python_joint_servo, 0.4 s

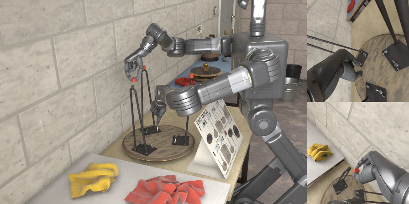R joints 86 13 -65 90 51 -94 72, 538 25 406, 1 17 -99, 100 -4 0, 7, tips 16 31 124, 15 61 125, 7 45 63, -10 43 56, -22 42 51. L joints 75 19 -98 93 68 -38 -16, 440 -79 142, 27 -2 -96, 3 100 -1, 7, tips 15 -31 124, 15 -62 125, 6 -43 75, -10 -40 66, -21 -39 59. Torso joints 332. Base. Camera 381 1360 818, 5 -93 -37, -100 -4 -4
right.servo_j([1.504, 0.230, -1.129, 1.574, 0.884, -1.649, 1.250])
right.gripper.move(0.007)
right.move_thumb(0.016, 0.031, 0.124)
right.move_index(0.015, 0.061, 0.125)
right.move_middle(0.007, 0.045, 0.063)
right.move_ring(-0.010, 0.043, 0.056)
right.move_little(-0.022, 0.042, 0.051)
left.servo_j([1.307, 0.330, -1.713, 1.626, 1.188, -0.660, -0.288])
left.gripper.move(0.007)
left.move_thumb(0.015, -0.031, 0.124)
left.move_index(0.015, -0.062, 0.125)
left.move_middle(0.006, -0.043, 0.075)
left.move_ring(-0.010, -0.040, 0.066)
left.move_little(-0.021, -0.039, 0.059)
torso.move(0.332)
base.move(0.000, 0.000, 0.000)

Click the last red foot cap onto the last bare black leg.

right.servo_j([1.510, 0.195, -1.134, 1.541, 0.876, -1.647, 1.253])
right.gripper.move(0.000)
right.move_thumb(0.017, 0.047, 0.119)
right.move_index(0.018, 0.045, 0.119)
right.move_middle(0.007, 0.045, 0.064)
right.move_little(-0.021, 0.041, 0.052)
left.move_thumb(0.015, -0.030, 0.124)
left.move_index(0.015, -0.063, 0.125)
left.move_little(-0.021, -0.039, 0.060)
